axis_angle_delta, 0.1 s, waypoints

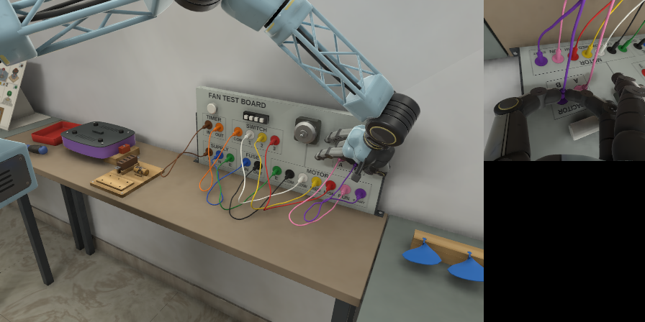R 741 -605 168, 67 19 -71, 8 94 32, 5, tips 0 -18 158, 30 94 177, 0 11 162, -30 95 176. Camera -172 -590 601, 84 29 -45, 34 -94 2

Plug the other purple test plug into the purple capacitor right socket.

position: -0.5 0.3 -0.2; rotation: 0.63 -0.61 0.49 3.2; gripper: 0.8; thumb: 0.0 -0.2 0.0; index: 0.0 0.0 0.0; middle: 0.0 0.1 0.0; ring: 0.0 0.0 0.1
